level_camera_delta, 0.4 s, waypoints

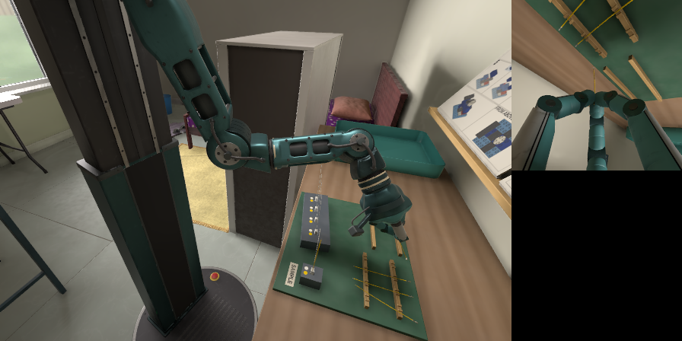R 342 430 393, 54 84 6, -5 -4 100, 0, tips 0 -11 152, 4 2 152, -4 2 152. Base. Camera 572, 1 55 83, 100 -2 0

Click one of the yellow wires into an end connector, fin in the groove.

R496493507540557484500t500506497i492495495m508495495 B500500500
